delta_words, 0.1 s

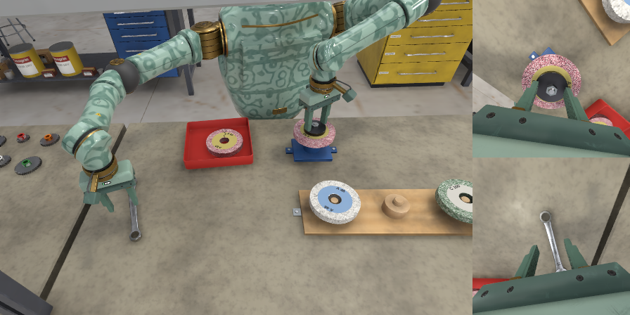R -325 586 441, 0 100 0, -95 1 -30, 50. L 205 560 692, 0 100 -1, -87 0 -49, 50. Base. Camera 678, -4 71 71, 100 6 0

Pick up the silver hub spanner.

R left 1 down 40 away 16 ccw 1 L right 2 up 24 away 1 tipaway 0 B500500500
